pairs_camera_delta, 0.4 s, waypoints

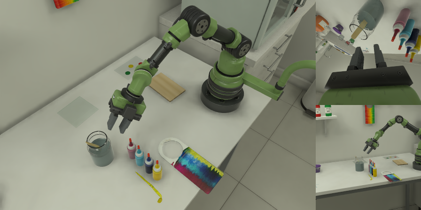R -127 63 728, -47 82 32, 84 31 44, 29. Camera 775, 0 -64 -76

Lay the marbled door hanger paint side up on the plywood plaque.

position x=+35 y=+6 z=+23 rotation rx=+16.4 ry=-20.9 rz=-8.6
